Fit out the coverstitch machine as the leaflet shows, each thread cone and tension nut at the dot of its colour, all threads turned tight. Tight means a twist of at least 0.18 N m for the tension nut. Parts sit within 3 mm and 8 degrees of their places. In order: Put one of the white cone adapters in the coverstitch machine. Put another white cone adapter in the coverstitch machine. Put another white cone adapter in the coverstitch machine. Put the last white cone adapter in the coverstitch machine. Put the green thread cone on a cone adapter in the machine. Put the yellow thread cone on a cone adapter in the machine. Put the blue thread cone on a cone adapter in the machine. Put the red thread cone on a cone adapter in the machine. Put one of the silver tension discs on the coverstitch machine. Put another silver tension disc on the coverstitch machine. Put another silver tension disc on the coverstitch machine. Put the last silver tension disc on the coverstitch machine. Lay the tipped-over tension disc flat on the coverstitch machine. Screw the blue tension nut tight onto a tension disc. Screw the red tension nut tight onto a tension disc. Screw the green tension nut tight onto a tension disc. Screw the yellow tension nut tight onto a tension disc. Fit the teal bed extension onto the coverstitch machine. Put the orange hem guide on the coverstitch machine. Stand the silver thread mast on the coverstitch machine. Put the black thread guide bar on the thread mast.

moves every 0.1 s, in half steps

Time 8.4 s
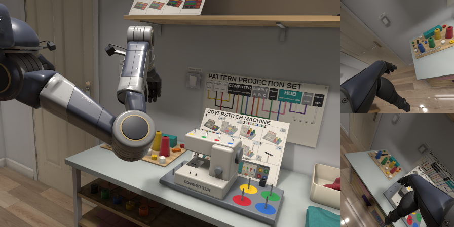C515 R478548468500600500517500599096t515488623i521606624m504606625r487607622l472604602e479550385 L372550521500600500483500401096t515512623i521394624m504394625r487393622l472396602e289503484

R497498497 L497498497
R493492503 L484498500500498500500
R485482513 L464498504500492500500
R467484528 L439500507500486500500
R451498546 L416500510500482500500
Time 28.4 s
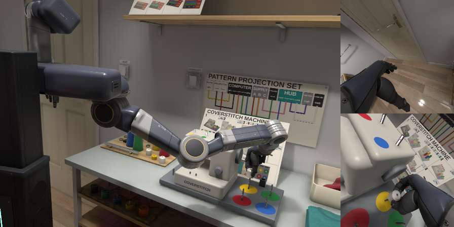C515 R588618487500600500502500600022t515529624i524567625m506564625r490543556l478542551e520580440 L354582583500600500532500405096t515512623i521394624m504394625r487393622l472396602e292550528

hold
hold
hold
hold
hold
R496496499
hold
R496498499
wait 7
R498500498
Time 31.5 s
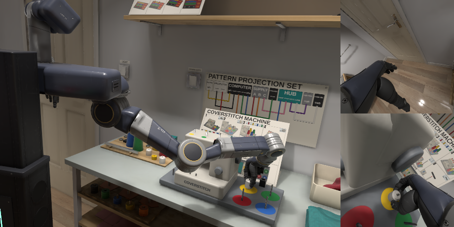C515 R588630487500600500502500600022t515529624i524567625m506564625r490543556l478542551e518584441 L354582583500600500532500405096t515512623i521394624m504394625r487393622l472396602e292550528

R498512498t500503500i500498500m500499500
Rt500499500i500501500m500501500
R498500500t500498500i500502500m500502500
Rt500497500i500503500m500504500
Rt500496500i500504500m500505500
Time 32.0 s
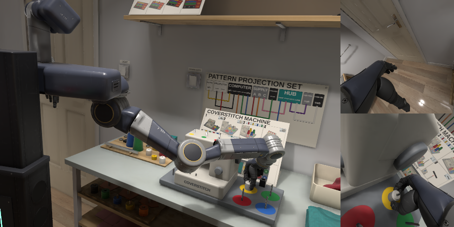C515 R588631487500600500502500600028t515526624i524570625m506568625r490543556l478542551e518585441 L354582583500600500532500405096t515512623i521394624m504394625r487393622l472396602e292550528

Rt500493500i500506500m500507500r500498504l500498504
Ri500504500m500506500r500499503l500499503
Rr500498507l501498506
Rm500502500r500499504
Rr500500504l500500503
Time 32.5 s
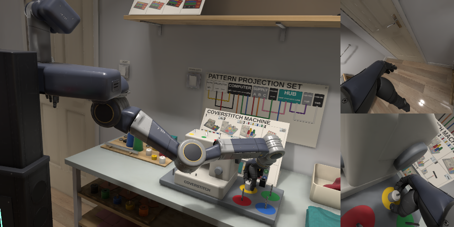C515 R588631487500600500502500600040t515520624i524574625m506574625r490541562l479540556e518585441 L354582583500600500532500405096t515512623i521394624m504394625r487393622l472396602e292550528

Rr500500502l500500502e502492492
Rt500499500r500500502l500500502e503484484
Rr500500502l501499502e504480482
Rr500500502e503478484
Rr500499501e505478487
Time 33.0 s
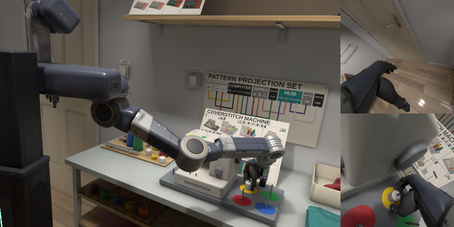C515 R588631487500600500502500600041t515519624i524574625m506575625r490541565l479539559e519581438 L354582583500600500532500405096t515512623i521394624m504394625r487393622l472396602e292550528

Rr500499501e505478489
hold
hold
hold
R498478500
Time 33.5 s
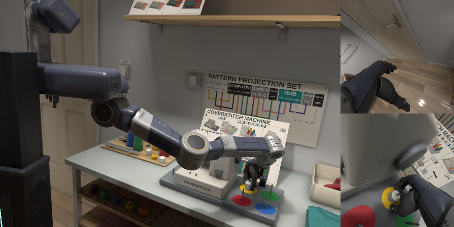C515 R588631487500600500502500600041t515519624i524574625m506575625r490540566l479539560e519578436 L354582583500600500532500405096t515512623i521394624m504394625r487393622l472396602e292550528

R499458504
R503448515
R506448528e515468516
R508450547e522464531
R510456566
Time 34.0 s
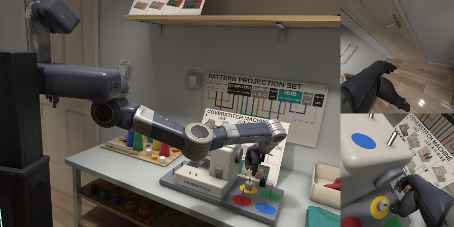C515 R590619493500600500502500600041t515519624i524574625m506575625r490540566l479539560e522571439 L354582582500600500532500405096t515512623i521394624m504394625r487393622l472396602e292550528

R504464585
R495474595
R480482598
R465490595e504500529
R446492584e499508506
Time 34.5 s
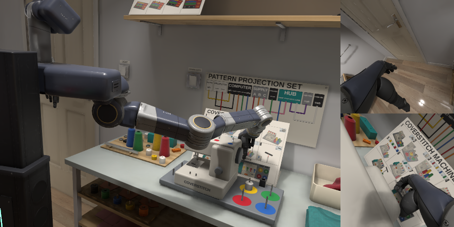C515 R587613519500600500502500600041t515519624i524574625m506575625r490540566l479539560e525568453 L354582583500600500532500405096t515512623i521394624m504394625r487393622l472396602e292550528

R429492572e496516489
R416494557e493520476
R408494547e492518472
R403492540e492518474
R400490535e493514478
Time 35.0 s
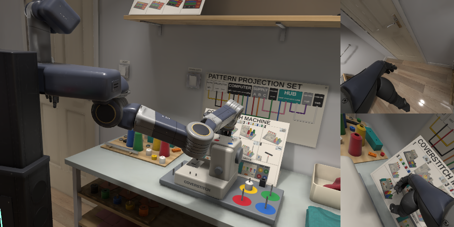C515 R561611537501600500502500600041t515519624i524574625m506575625r490540566l479539560e524572447 L354582583500600500532500405096t515512623i521394624m504394625r487393622l472396602e291550528

R399492531e496506483
R397492530e497502487
R397490528502500500500e499502496
R399490531502498498500e500500500
R400490533503498497500e502498509
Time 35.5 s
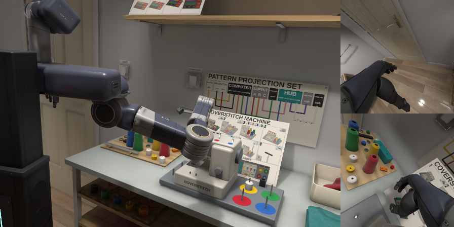C515 R533609546502600501501499600041t515519624i524574625m506575625r490540566l479539560e523573443 L354582583500600500532500405096t515512623i521394624m504394625r487393622l472396602e292550528

R402488538505498497500e505496524
R406490545505498497500e508494539
R416490557505500495500e511490554
R431490571507498495500
R446488584507498495500
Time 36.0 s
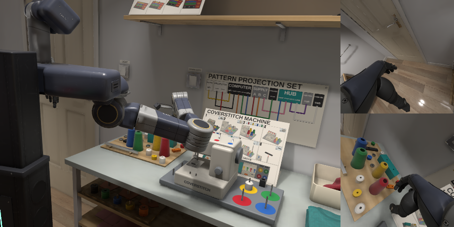C515 R511606562506600506499494600041t515519624i524574625m506575625r490540566l479539560e525571455 L354582583500600500532500405096t515512623i521394624m504394625r487393622l472396602e292550528

R465490593507498495500
R478492598508498493500e492490592
R486496599508498493500e486488593
R490500600508498493500e480490590
R488504600508498493500e472496590
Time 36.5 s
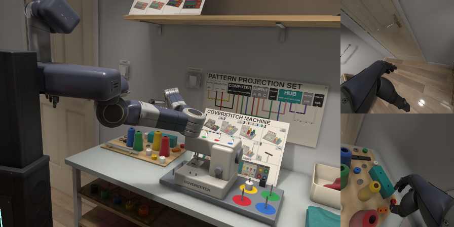C515 R506605588511599512497489599041t515519624i524574625m506575625r490540566l479539560e522568481 L354582583500600500532500405096t515512623i521394624m504394625r487393622l472396602e291550528

R482508598508498493500e466496587
R469512594508500493500e459500583
R456516589508500493500e454500578
R443520580508498493500
R435524572508498493500
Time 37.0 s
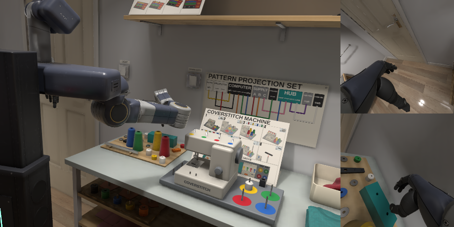C515 R495609614516597517495483598041t515519624i524574625m506575625r490540566l479539560e510568504 L354582583500600500532500405096t515512623i521394624m504394625r487393622l472396602e291550528

R428528566507498495500
R425534559505500495500
R427540551505500497500e434506557
R433544543503500497500
R455540529
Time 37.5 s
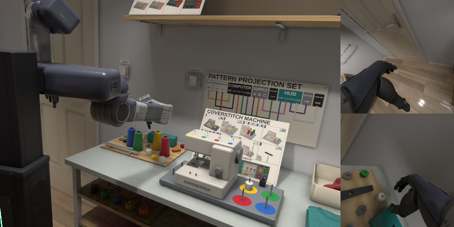C515 R474621632519596521493480598041t515519624i524574625m506575625r490540566l479539560e493570520 L354582583500600500532500405096t515512623i521394624m504394625r487393622l472396602e291550528

R475536513
R491520502502500500500
hold
hold
hold
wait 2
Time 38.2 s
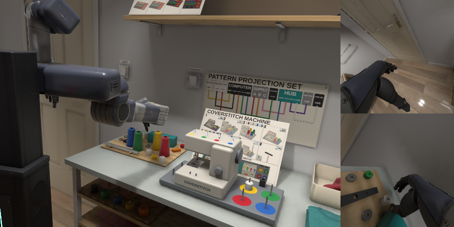C515 R472625633519596522494479598041t515519624i524574625m506575625r490540566l479539560e489572522 L354582583500600500532500405096t515512623i521394624m504394625r487393622l472396602e291550528

hold
R503500497
hold
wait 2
R499520496
R497544495t500504500i500495500m500496500
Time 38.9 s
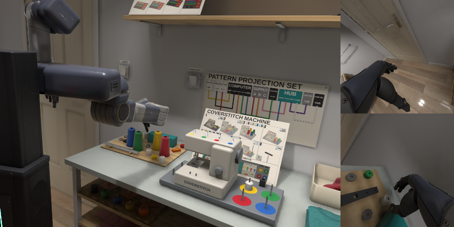C515 R472627633519596522494479598041t515519624i524574625m506575625r490540566l479539560e488573521 L354582583500600500532500405096t515512623i521394624m504394625r487393622l472396602e291550528

R498550498t500512500i500488500m500488500
R498542498i500488500
R501524496t500510500i500494500m500495500
R501508496t501500500
Rt501507498i499497499m500496499r500500499l500500499
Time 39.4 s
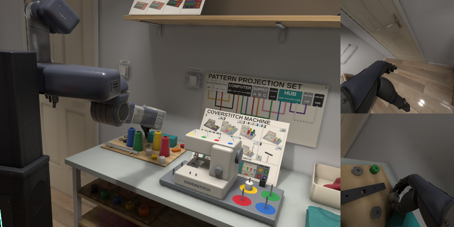C515 R472635633519596522493479597024t514527625i524564626m506567626r490540566l479539560e486578522 L354582583500600500532500405096t515512623i521394624m504394625r487393622l472396602e291550528

Rt502512496i499493498m500492497r500500497l500500497
Rt502517495i498492497m499490496l501500497
Rr500500497
Rt502517495i499492498m499489497r500500497l501501497
Rm500490497
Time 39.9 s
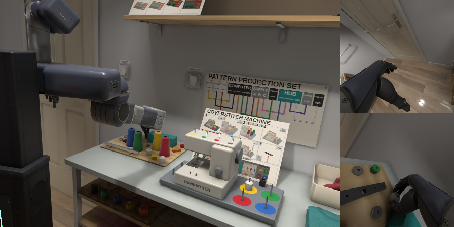C515 R472635633520596522493479598022t515528624i523563625m506566625r490540562l479539556e485578522 L354582583500600500532500405096t515512623i521394624m504394625r487393622l472396602e291550528

R501498496r500500497
R501482496r500500497l500500498
R501460494
R505432487t500512497i499495498m500492497r500501497l500500498e528468494
R511416478l500501498e540458486
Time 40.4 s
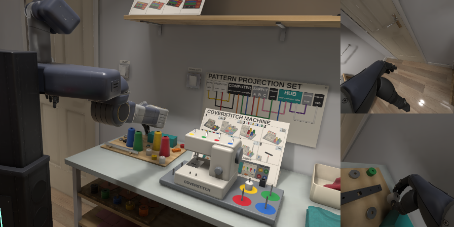C515 R472627632519596522494479598022t515528624i524563625m506566625r490540558l479540553e489574521 L354583583500600500532500405096t515512623i521394624m504394625r487393622l472396602e291550528

R522416464
R537426453t500514496r499501499l500501499
R551442444t501516496i498494499m500491497l500501499
R562458440t501517495i498493498m500490497r499502499
R569468437e556492441
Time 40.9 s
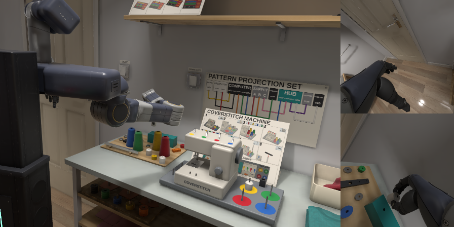C515 R482610621519596522494479598022t515528624i524563625m506566625r490542556l478541551e506568509 L354582583500600500532500405096t515512623i521394624m504394625r487393622l472396602e291550528

R570472436e553490438
R568474435e547492435
R566478435
R563482436t500515496i499494498m499491496
R558488441t500513497i500495499m499492497
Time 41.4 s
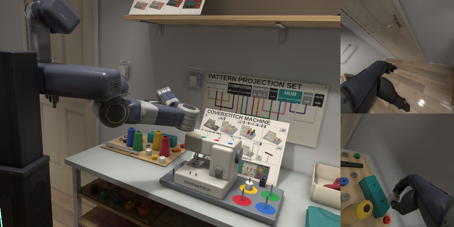C515 R503603602519596522494479597022t515528624i523563625m506566626r490543556l478542551e519567490 L354582583500600500532500405096t515512623i521394624m504394625r487393622l472396602e291550528

R545488453t500512497
R532488468e513492470
R516492483i499496499
hold
hold
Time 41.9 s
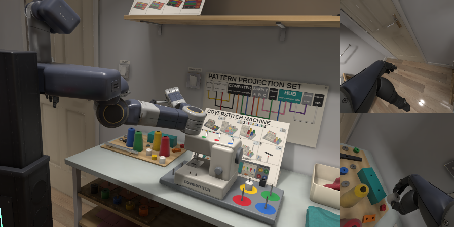C515 R510601594519596522493479598022t515527624i524563626m506565625r490543556l478542551e522566482 L354582583500600500532500405096t515512623i521394624m504394625r487393622l472396602e291550528

hold
B499500499
B491497489
B477492473
R502496490 B464489458
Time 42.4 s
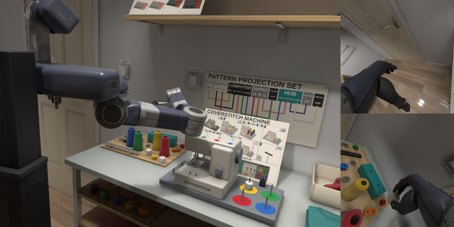C515 R515602587521596520497480598022t515527624i524563626m506565625r490543556l478542551e524566472 L359583581500600499528499404096t515512623i521394624m504394625r487393622l472396602e295550527

B459488453
B463489459
B476492474
hold
Rt499513496i499495498
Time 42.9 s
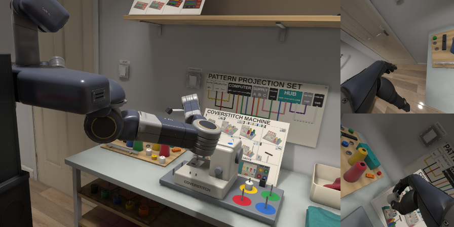C515 R534600551522596519510478597022t515527624i524563626m506565625r490543556l478542551e527566440 L378581564500600501516501401096t515512623i521394624m504394625r487393622l472396602e307550523

hold
hold
Ri499496499
hold
hold
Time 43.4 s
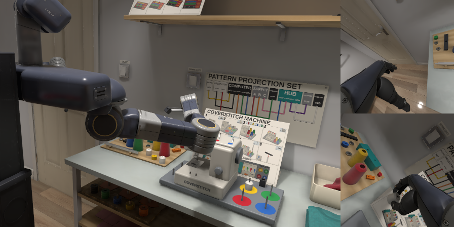C515 R533601554523596519509479597022t514527624i524563625m506566625r490543556l478542551e527566441 L377582567500600500517500401096t515512623i521394624m504394625r487393622l472396602e306550523

hold
hold
hold
hold
hold
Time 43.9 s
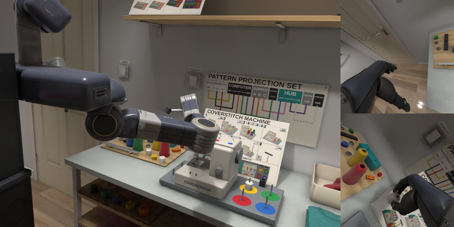C515 R533601554522596518509479597022t514527624i523563625m506566625r490543556l478542551e527566441 L377582567500600500517500401096t515512623i521394624m504394625r487393622l472396602e306550523

hold
hold
hold
R506480489t501513497
R516460473500498500500
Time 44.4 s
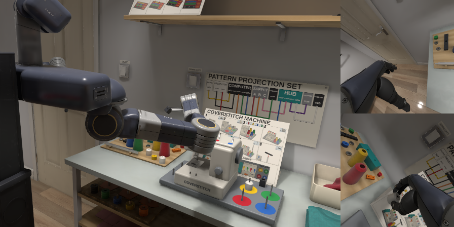C515 R533600553522596518509479597022t514527624i523563625m506566625r490543556l478542551e527566440 L377582567500600500517500401096t515512623i521394624m504394625r487393622l472396602e306550523

R531450452500496500500
R543450434500492500500
R550452423500490500500e504490437
R553454419500488500500e500490434
R553454419500486500500t501515496i499495499m500491497e498494446
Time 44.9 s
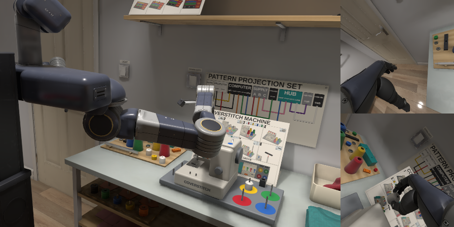C515 R545586535521596520501479598023t514527624i523563625m506566625r490543556l478542551e528562425 L377582567500600500517500401096t515512623i521394624m504394625r487393622l472396602e306550523

R551452419500486500500e495498450
R547452418500486500500t501517495i499494498m500490496e495494458
R545454416500484500500t502518495i499493498
R546460414500482500500
R546468412498482500500
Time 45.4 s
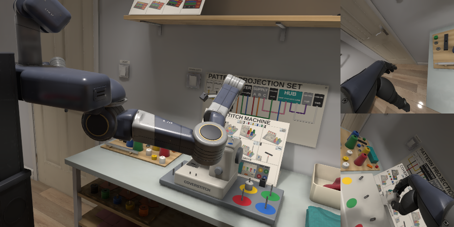C515 R559574513518595524487478597022t514527624i523563625m506565625r490543556l478542551e526562412 L377582567500600500517500401096t515512623i521394624m504394625r487393622l472396602e306550523

R547480408498484500500
R547490408500484500500e493494474
R545504408500482500500
R543516407498482500500t501515496i500495498m500491496
R538534410498482500500t500513497i500496499m500492497
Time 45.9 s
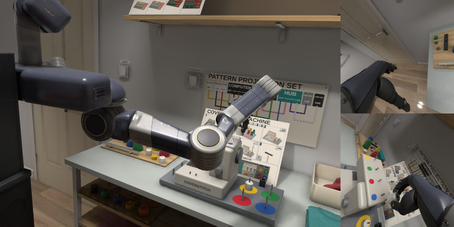C515 R572573487514596526471479593022t514527624i524563625m506565625r490543556l478542551e524562405 L377582567500600500517500401096t515512623i521394624m504394625r487393622l472396602e306550523

R531548415498484500500t500515496i499495498m500491496
R519564424498484500500t501516496e491518484
R506578438500486500500t501517495i499494498e488530481
R494590454500486500500e485542484
R489596465498488500500
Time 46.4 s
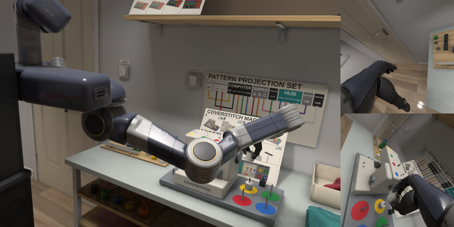C515 R577593468510595528457479588022t514527624i524562625m506565625r490543556l478542551e521570401 L377582567500600500517500401096t515512623i521394624m504394625r487393622l472396602e306550523

R486594479498490500500
R487590487500490500500
R491572494
R495548497498496500500e495514503
R496522499
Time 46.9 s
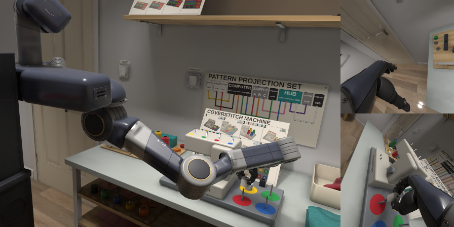C515 R575614465508596528451479585022t514527624i524562625m506566625r490543556l478542551e518581401 L377582567500600500517500401096t515512623i521394624m504394625r487393622l472396602e306550523

R498504500
hold
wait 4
R496496499
hold
hold
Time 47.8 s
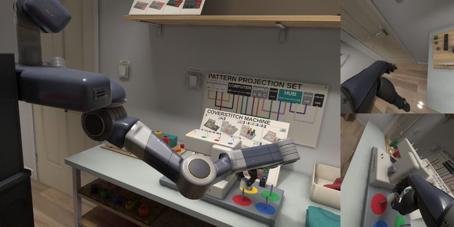C515 R574616465508596528450480584022t514527624i524562625m506566625r490543556l478542551e518581401 L377582567500600500517500401096t515512623i521394624m504394625r487393622l472396602e306550523

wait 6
R498500498
R496506499
R496508501
R498508500
R498510500
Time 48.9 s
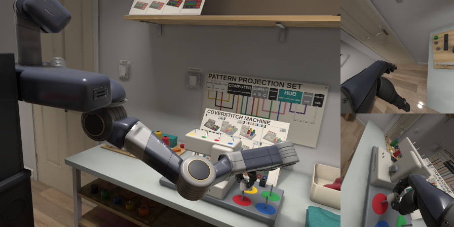C515 R574618465508596528450480584022t514527624i524562625m506566625r490543556l478542551e518581401 L377582567500600500517500401096t515512623i521394624m504394625r487393622l472396602e306550523

R496510499
R498506500
R498502500
hold
hold
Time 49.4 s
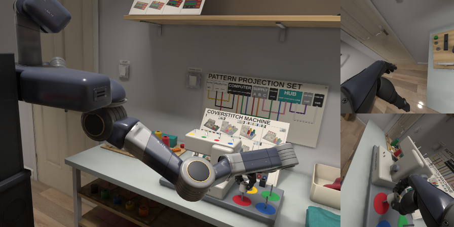C515 R574619465508596527451480584022t514527624i524562625m506566625r490543556l478542551e517582401 L377582567500600500517500401096t515512623i521394624m504394625r487393622l472396602e306550523

R498512500
R498526500
R498534500
R498534500
R498528500
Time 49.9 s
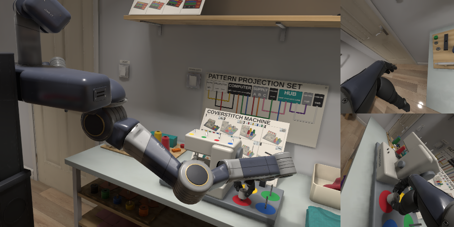C515 R574627465508596528451480585022t514527624i524562625m506565625r490543556l478542551e517585402 L377582567500600500517500401096t515512623i521394624m504394625r487393622l472396602e306550523

R498520500t501514496i499496499m500492497
R498512502t500505499i500499500m500497499
R498506500t500499500i500501500m500501500
R498502500t500498500i500502500m500502500
Rt500497500i500503500m500504500
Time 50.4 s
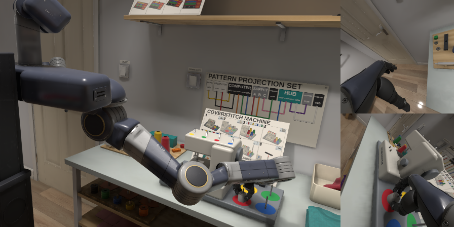C515 R574630465508596528450480584026t515525624i524564625m506567625r490543556l478542551e516587403 L377582567500600500517500401096t515512623i521394624m504394625r487393622l472396602e306550523

Rt500496500i500504500m500504500
Rt500493500i500509500m500507500r500498504l500499503
Rt500495500i500509500r500499504
Rr500498507l501498506
R498494498l501499503
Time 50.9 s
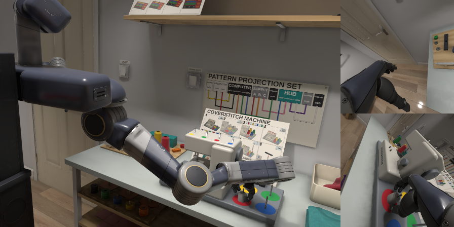C515 R574630465508596528450480584041t515519624i524574625m506574625r490541560l478540554e516587403 L377582567500600500517500401096t515512623i521394624m504394625r487393622l472396602e306550523

R498472498r500500504e504484493
R498446498t500501500r500500502l500500502
R499420494r500500502
R498400491500502500500
R498392489500504500500r500500502l500500502e510456484
